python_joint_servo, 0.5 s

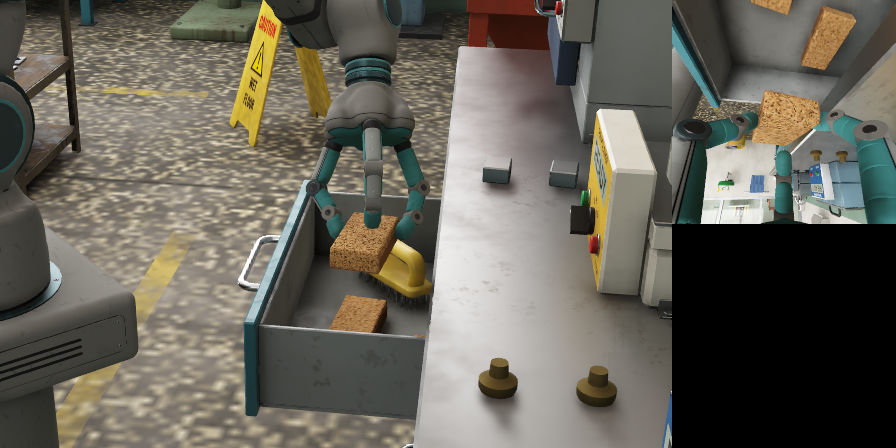R joints -14 19 33 80 -23 78 91, 504 -59 874, -35 -49 -80, 47 -83 30, 63, tips 0 -45 179, 39 24 179, -28 16 175. Camera -320 -1046 1444, 56 72 -41, 79 -61 1
arm.servo_j([-0.240, 0.335, 0.579, 1.395, -0.410, 1.364, 1.587])
arm.gripper.move(0.063)
arm.move_thumb(0.000, -0.045, 0.179)
arm.move_index(0.039, 0.024, 0.179)
arm.move_middle(-0.028, 0.016, 0.175)

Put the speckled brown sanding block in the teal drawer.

arm.servo_j([-0.207, 0.564, 0.605, 1.259, -0.247, 1.321, 1.818])
arm.gripper.move(0.048)
arm.move_thumb(0.000, -0.035, 0.176)
arm.move_index(0.030, 0.012, 0.175)
